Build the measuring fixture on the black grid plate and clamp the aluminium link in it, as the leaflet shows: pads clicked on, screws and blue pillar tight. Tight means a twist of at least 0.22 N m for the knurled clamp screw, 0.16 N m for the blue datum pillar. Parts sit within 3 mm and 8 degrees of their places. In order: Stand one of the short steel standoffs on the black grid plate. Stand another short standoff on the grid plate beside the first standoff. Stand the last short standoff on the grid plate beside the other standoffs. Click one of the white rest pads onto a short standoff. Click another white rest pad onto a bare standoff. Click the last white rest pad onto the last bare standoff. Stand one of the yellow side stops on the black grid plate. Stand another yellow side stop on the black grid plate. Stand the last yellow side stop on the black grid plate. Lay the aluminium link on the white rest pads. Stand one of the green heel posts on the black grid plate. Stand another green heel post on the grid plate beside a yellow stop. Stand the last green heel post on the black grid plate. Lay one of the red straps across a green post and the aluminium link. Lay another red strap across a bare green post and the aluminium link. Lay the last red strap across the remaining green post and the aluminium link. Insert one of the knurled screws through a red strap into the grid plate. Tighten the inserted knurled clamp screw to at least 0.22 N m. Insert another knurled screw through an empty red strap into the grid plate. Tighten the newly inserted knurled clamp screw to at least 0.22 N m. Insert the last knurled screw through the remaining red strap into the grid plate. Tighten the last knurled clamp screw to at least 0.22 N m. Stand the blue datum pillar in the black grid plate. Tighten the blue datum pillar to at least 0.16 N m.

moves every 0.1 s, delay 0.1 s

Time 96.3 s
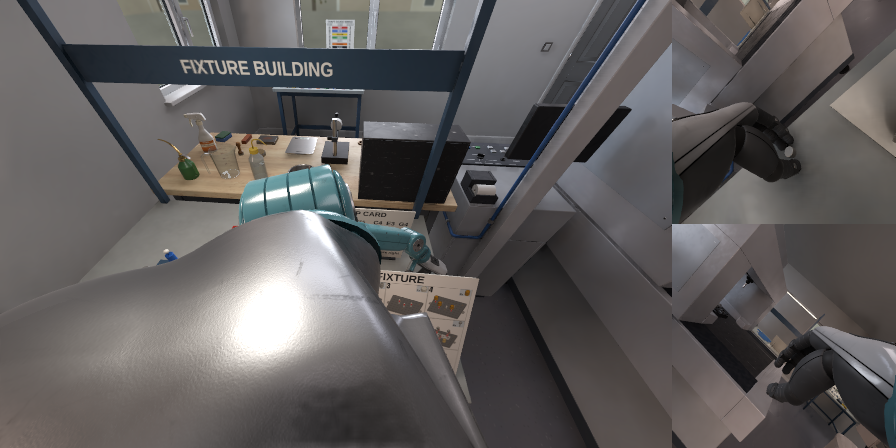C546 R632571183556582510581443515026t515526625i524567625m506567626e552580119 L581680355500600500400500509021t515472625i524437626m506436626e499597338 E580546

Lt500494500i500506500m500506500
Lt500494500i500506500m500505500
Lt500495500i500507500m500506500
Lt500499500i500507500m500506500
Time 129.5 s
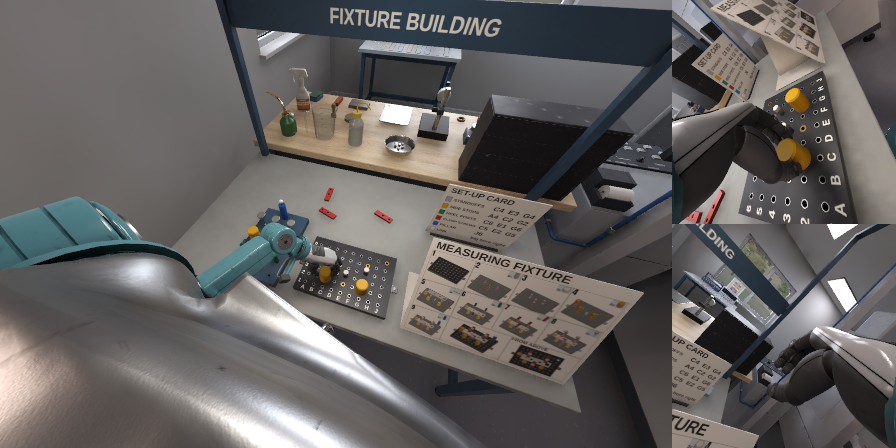C552 R626569293532583547546443569026t515526625i524567625m506567626e616578191 L492664330500600500402500479032t514477624i524430626m506431626e421606275 E534552

L500505500
L500504500
hold
hold
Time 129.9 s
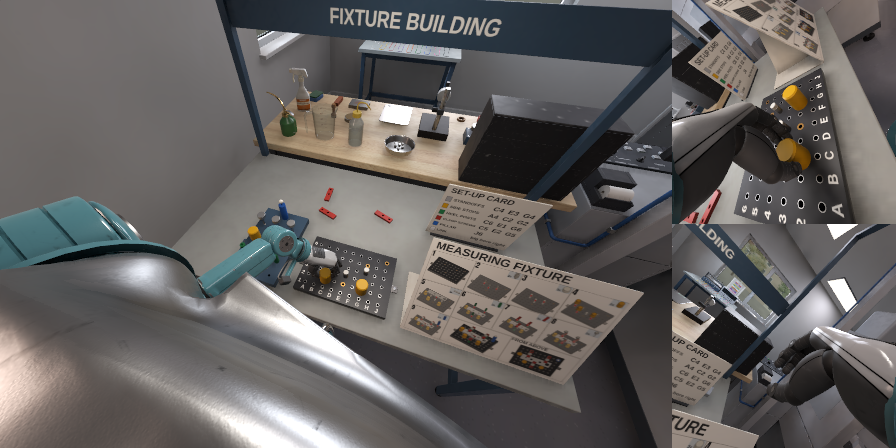C552 R626569293532582547546443569026t515526625i524567625m506567626e616578191 L492666330500600500402500479032t514477624i524430626m506431626e422606275 E534552

L500501500t501494499i500502499m500503499
Lt500498500i500501500m500501500
Lt500501500i500499500m500499500
Lt500501500i500499500
Lt500502500i500498500m500498500
L500500500t500502500i500497500m500497500
Lt500505500i500494500m500493500
Lt500505500i500493500m500493500
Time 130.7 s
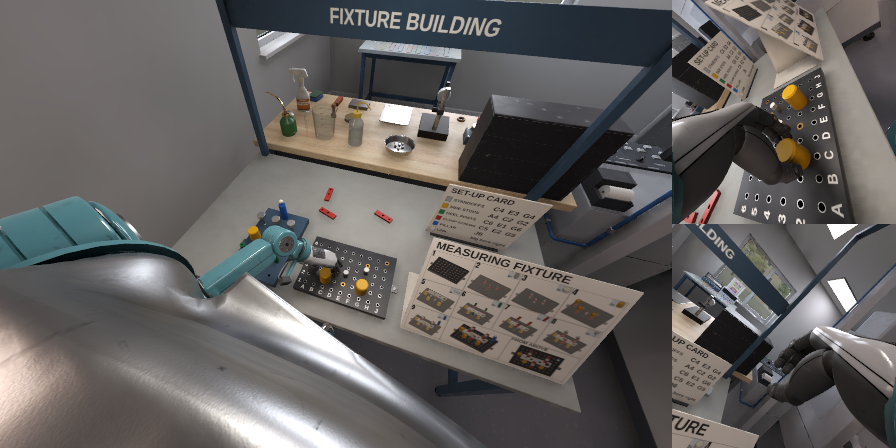C552 R626569293532583547546443569026t515526625i524567625m506567626e616578191 L492666330500600500402500479040t514481625i524426626m506426626e422606275 E534552

Lt501504500
Li500498500
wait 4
L500498500
L500489500
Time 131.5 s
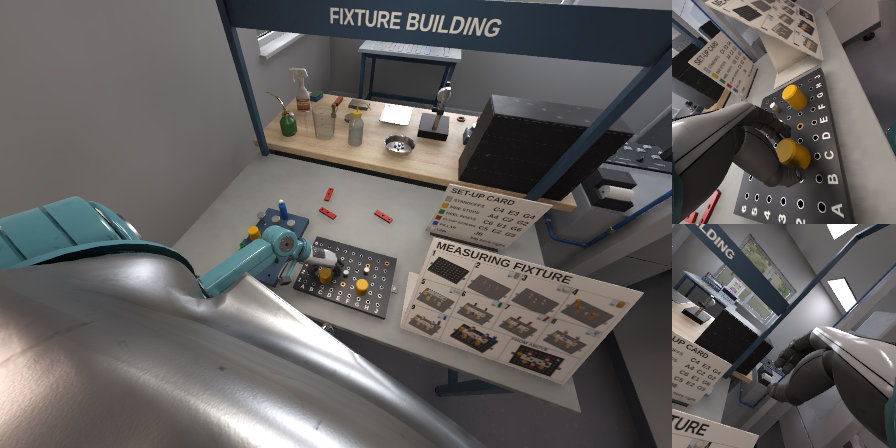C552 R626569293532582547546443569026t515526625i524567625m506567626e616578191 L492666330500600500402500479048t515485624i524421626m506421626e422606275 E534552

L499479501
L494469504
L486466509
L472478517e482488509
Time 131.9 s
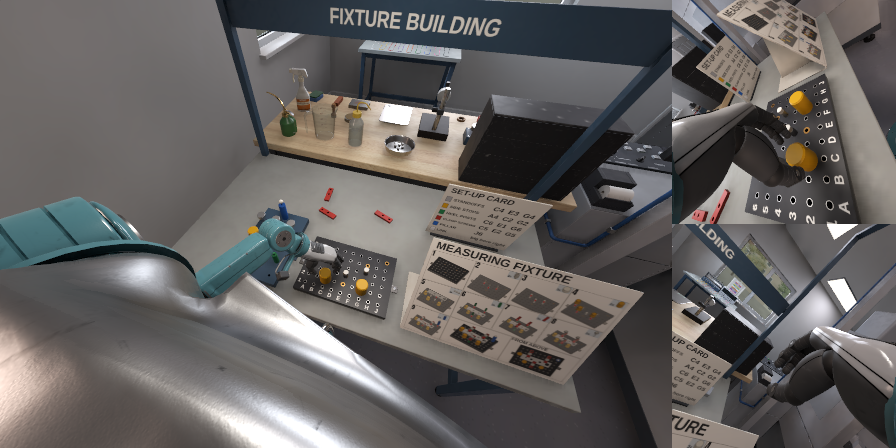C552 R626569293532582547546443569026t515526625i524567625m506567626e616578191 L491658331500600500402500479048t515485624i524421626m506421626e419605276 E534552

L460492524e481487510
L454500528e481486511
L453500529e482485512
L453500529e485486513
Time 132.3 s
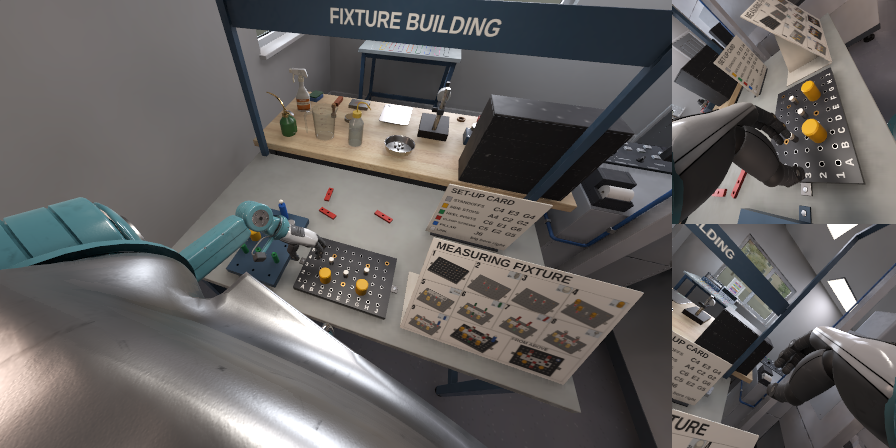C552 R626569293532583547546444569026t515526625i524567625m506567626e616578191 L474652341500600500402500479048t515485624i524421626m506421626e409597281 E534552

L454500529e489487514
L454501529500500500500e492488515
L453500530e494489517
L453500529
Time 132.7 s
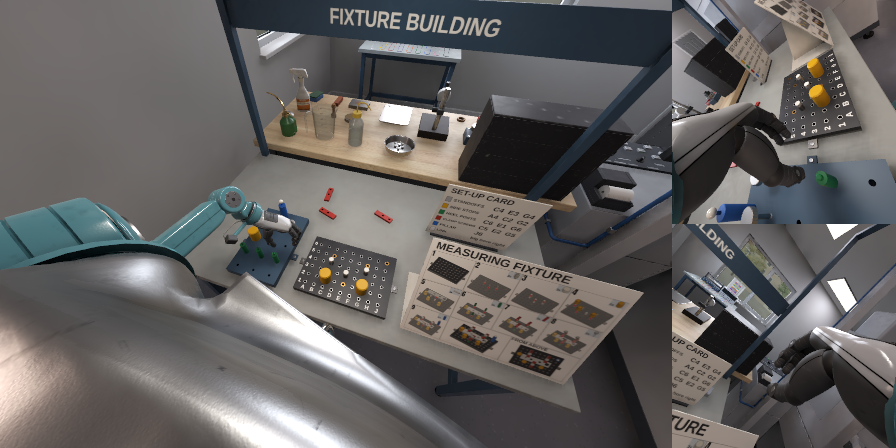C552 R626569293532582547546443569026t515526625i524567625m506567626e616578191 L456652352501600500402500480048t515485624i524421626m506421626e406594285 E534552

L454500529
L454500529
L456502528
L466515521
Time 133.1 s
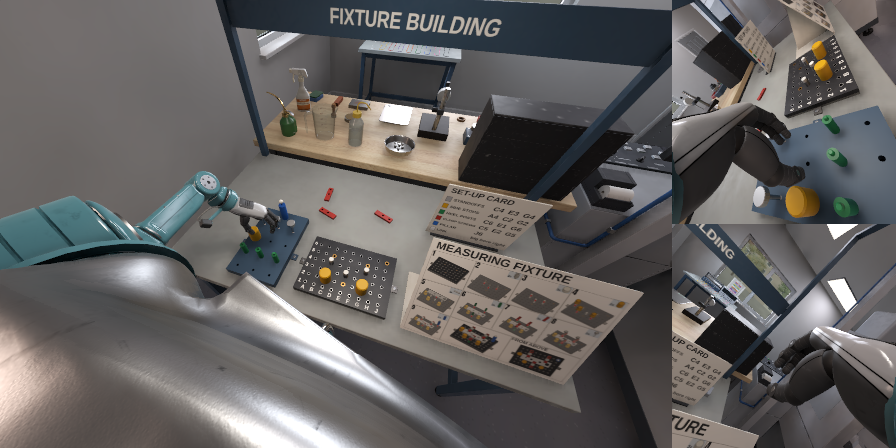C552 R626569293532583547546443569026t515526625i524567625m506567626e616578191 L436652364501600500402501480048t515485625i524421626m506421626e405589294 E534552

L479528512
L492531505
L498525501
L500514499
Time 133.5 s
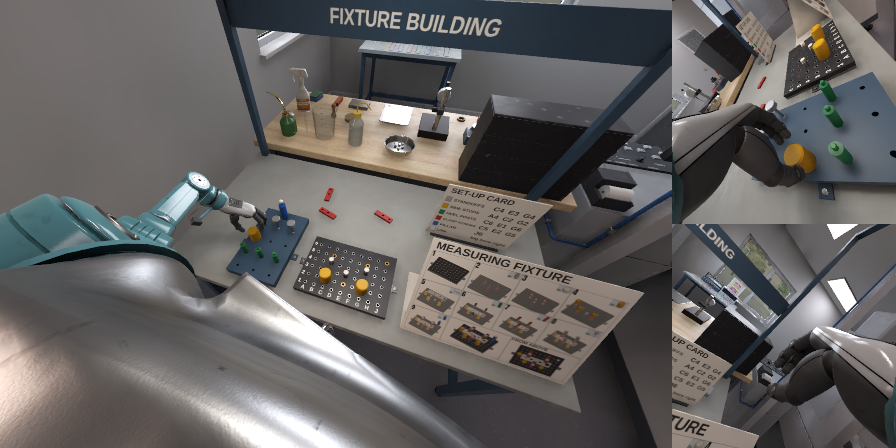C552 R626569293532583547546444569026t515526625i524567625m506567626e616578191 L426662370501600500402501480048t515485624i524421626m506421626e412588305 E534552

L500506500
hold
hold
hold
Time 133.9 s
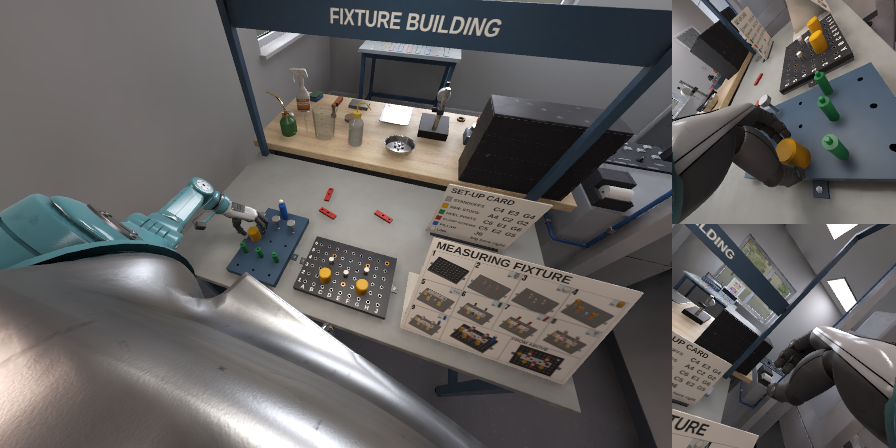C552 R626569293532582547546443569026t515526625i524567625m506567626e616578191 L426665370500600500402500480048t515485624i524421626m506421626e413588306 E534552

L500500499
L500499499
L500499499
hold
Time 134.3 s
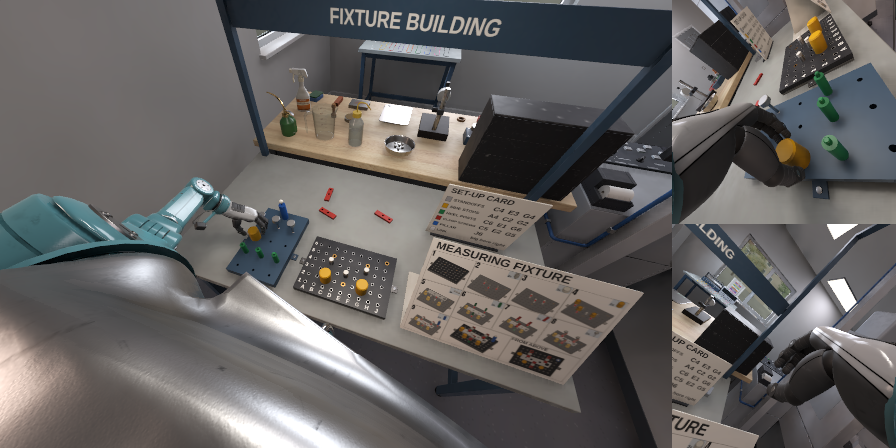C552 R626569293532582547546443569026t515526625i524567625m506567626e616578191 L426665370500600500402500480048t515485624i524421626m506421626e413589305 E534552

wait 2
Lt500494500i500505500m500506500
hold
Li500506500m500506500
Lt500496500i500506500m500506500
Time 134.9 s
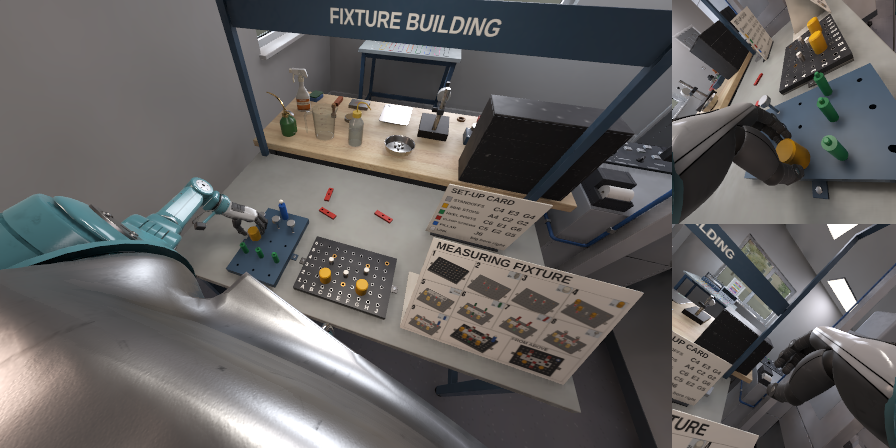C552 R626569293532583547546443569026t515526625i524567625m506567626e616578191 L426665370500600500402500480040t515481625i524425626m506426626e413589305 E534552

Lt500496500i500506500m500506500
Lt500496500i500506500m500506500
Lt500499500i500501500m500502499
Lt500495499i499502499m500503498
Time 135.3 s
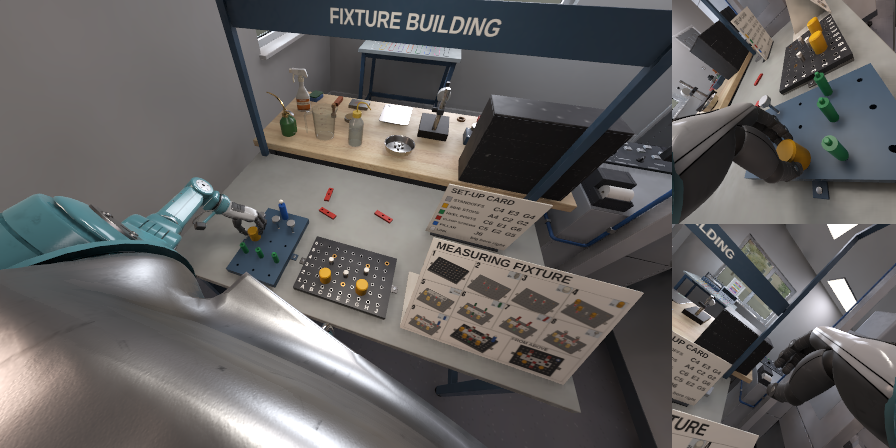C552 R626569293532583547546443569026t515526625i524567625m506567626e616578191 L426665370500600500402500480032t515478625i524431626m506431627e413589305 E534552

Lt500491498i499504499m500504498
hold
L500494500t500491498i500505499m500506498
L500483500
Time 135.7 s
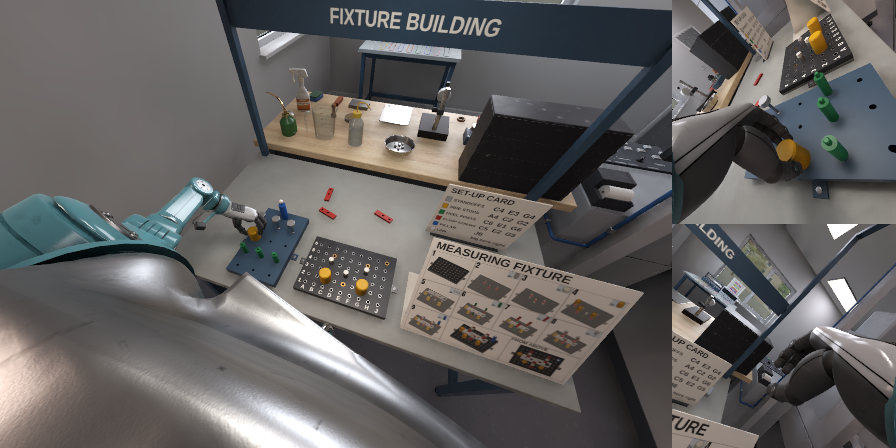C552 R626569293532583547546443569026t515526625i524567625m506567626e616578191 L426665370500600500402500480031t515477624i524431626m506431626e413589305 E534552

L509479497
L527484489
L542491483
L550496480
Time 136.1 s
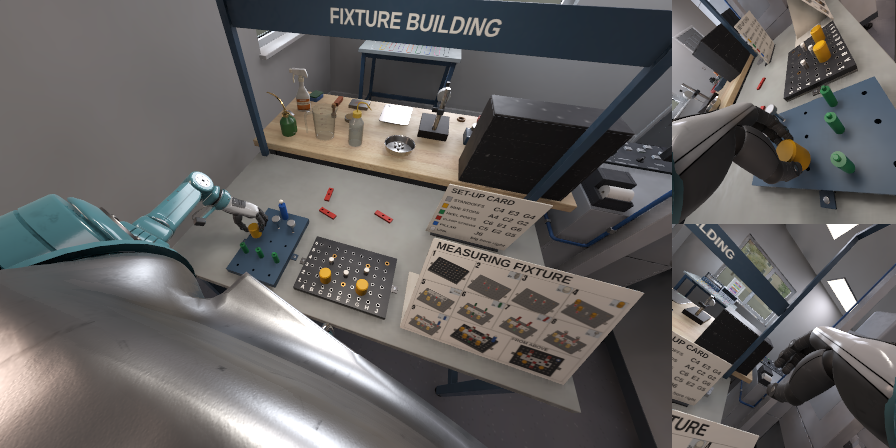C552 R626569293532582547546443569026t515526625i524567625m506567626e616578191 L434657367500600500402500479031t515477624i524432625m506431625e408590297 E534552

L553499480
L553500480
L553499480
L553499479
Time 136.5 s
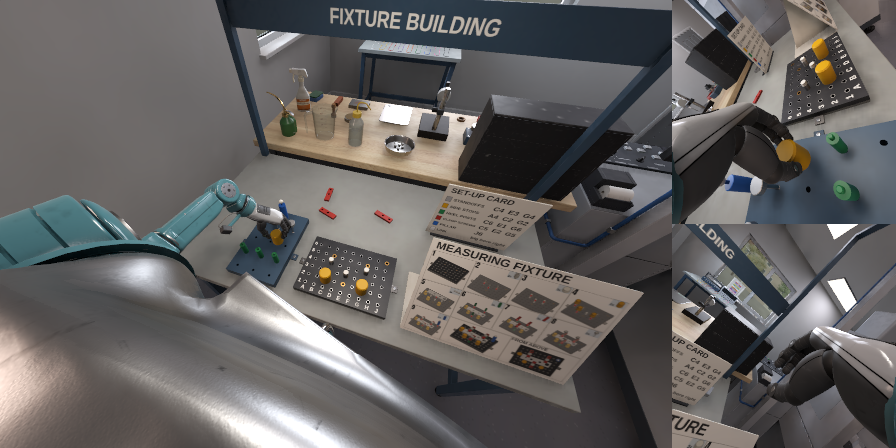C552 R626569293532583547546444569026t515526625i524567625m506567626e616578191 L456657359500600500402500479031t515477624i524432625m506431625e410595291 E534552

L552500479
L551501480
L542505484
L526512491t502491498m500505499
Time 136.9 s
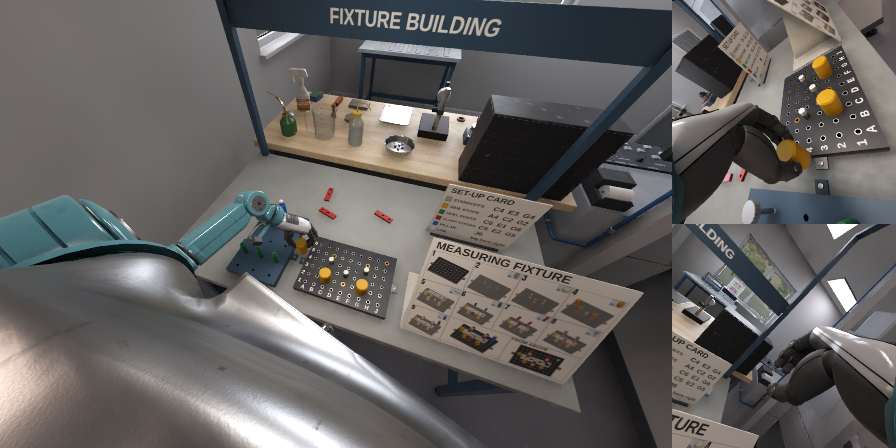C552 R626569293532583547546444569026t515526625i524567625m506567626e616578191 L475657351500600500402500479031t515477624i524432625m506431625e415599289 E534552

L512514496
L504508499
L500503499
hold
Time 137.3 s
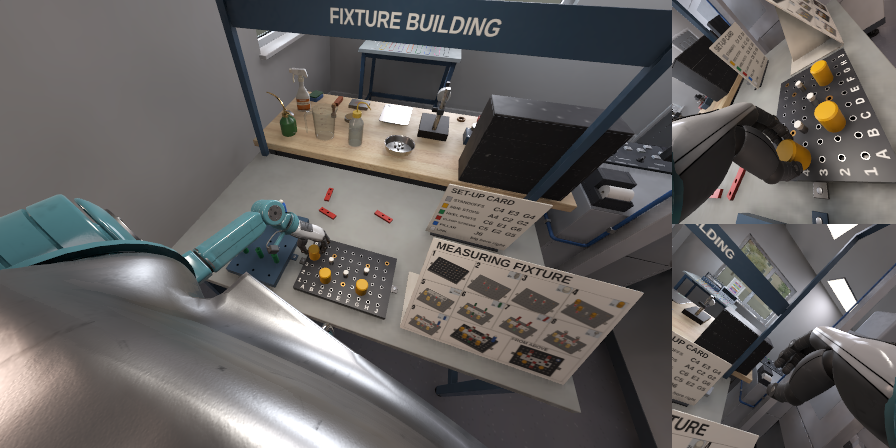C552 R626569293532583547546443569026t515526625i524567625m506567626e616578191 L483662349500600500402500479031t516477624i524432625m507431626e420602288 E534552

hold
L500500500
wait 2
L501501501
L501502501
L501503501
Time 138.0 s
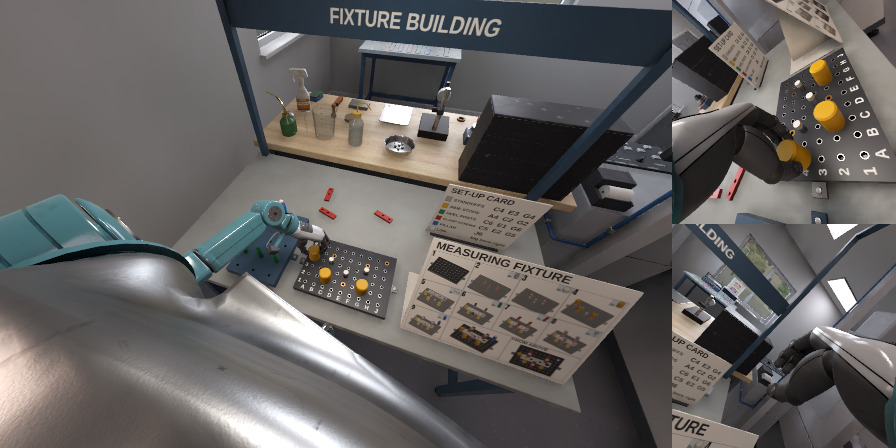C552 R626569293532583547546443569026t515526625i524567625m506567626e616578191 L483662349500600500402500480031t516477624i524432625m507431626e420602288 E534552

L500504500
L500506500
L500506500
L500506500
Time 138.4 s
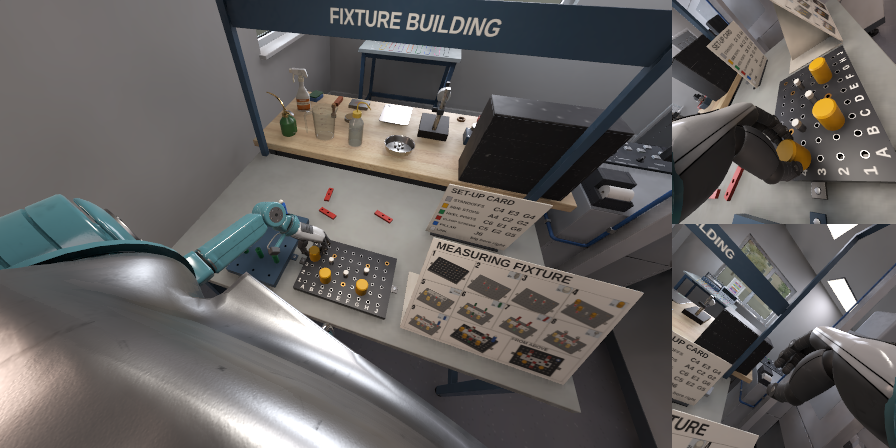C552 R626569293532583547546443569026t515526625i524567625m506567626e616578191 L483664349500600500402500480031t516477624i524432625m507431626e421602288 E534552

L500504500
L500502500
L500501500
hold
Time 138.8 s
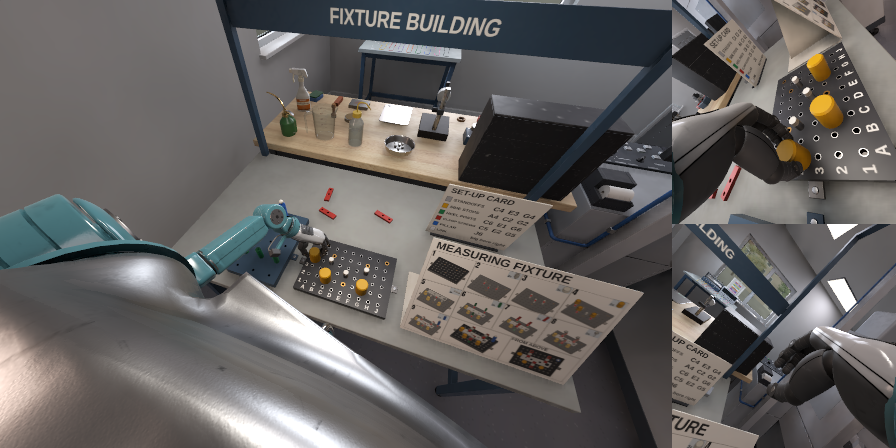C552 R626569293532583547546443569026t515526625i524567625m506567626e616578191 L483666349500600500402500480031t516477624i524432625m507431626e421603288 E534552

hold
Lt500496499i499502499m500502499
Lt500499500i500501500m500501500
Lt500501500i500499500m500499500
Lt500501500i500498500m500498500
Lt500502500i500497500m500497500
Lt500503500i500497500m500497500
Lt500507500i500492500m500492500
Lt500505500
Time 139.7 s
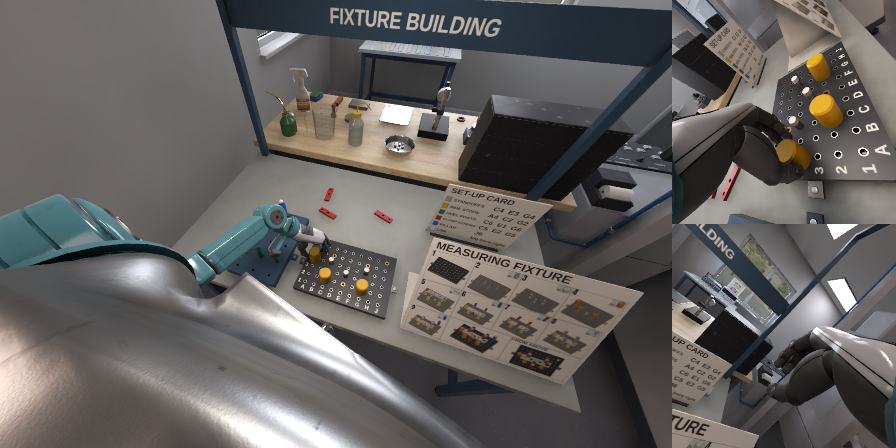C552 R626569293532583547546443569026t515526625i524567625m506567626e616578191 L483666349500600500402500479041t516482624i524427625m507426626e421603288 E534552

Lt499502500
hold
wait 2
L500494500
L501485501
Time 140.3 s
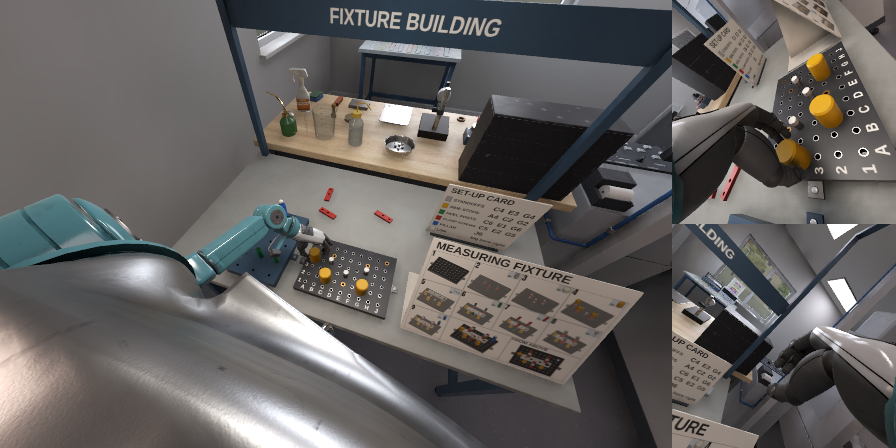C552 R626569293532583547546443569026t515526625i524567625m506567626e616578191 L483666349500600500402500479048t515485624i524422625m507421626e421602288 E534552

L503473502501498498500
L506462505501495496500
L510455507501491494500e496499497
L513452509502489492500e500502496
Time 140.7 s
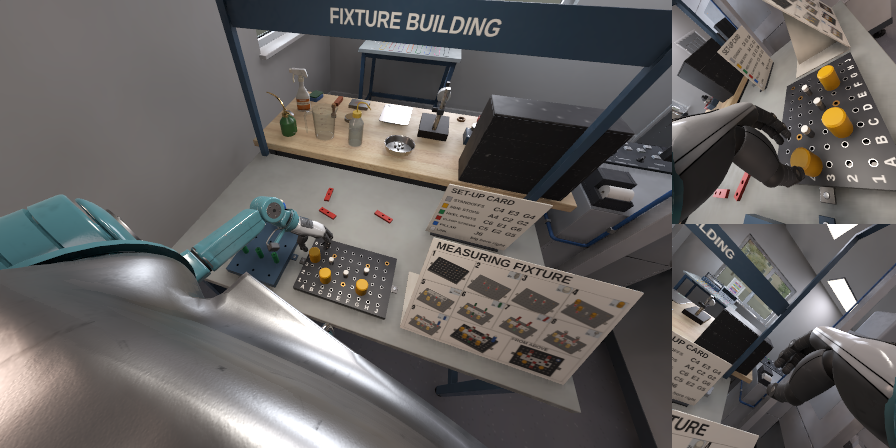C552 R626569293532582547546443569026t515526625i524567625m506567626e616578191 L485653350504600501403504475048t515485624i524422625m507421626e418601288 E534552

L514451510503488491500e503503496
L515451511503488491500
L515451510504488491500
L515451510504488491500
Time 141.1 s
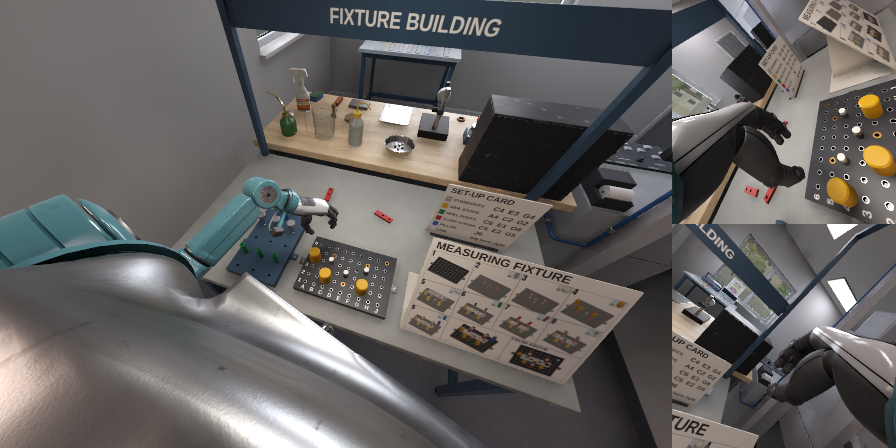C552 R626569293532582547546443569026t515526625i524567625m506567626e616578191 L491632355516598507411517459048t515485624i524422625m507421626e420602287 E534552

L515451510505487491500
L515451510505487492500e518506504
L516452509505488492500e522506507
L516451509506488492500e524505510
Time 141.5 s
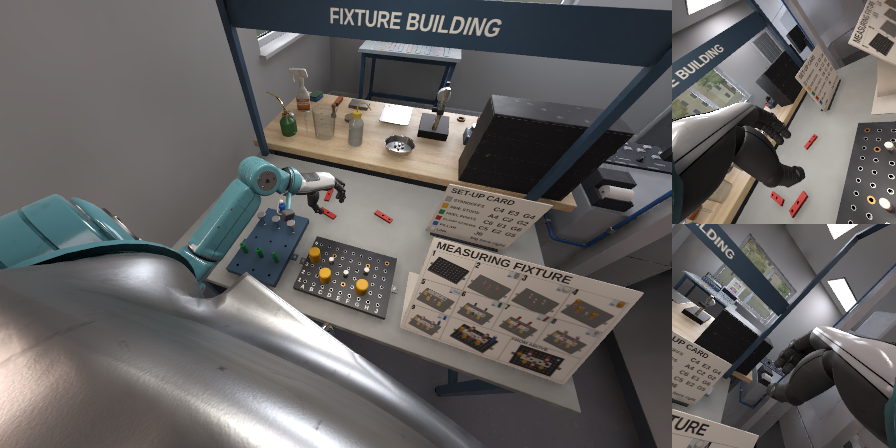C552 R626569293532582547546443569026t515526625i524567625m506567626e616578191 L498611359525595518423531445048t515485624i524422625m507421626e427605290 E534552

L516451509506488493500e526504513
L516451510507488493500e529502516
L516452510507488493500
L516452509507487494500
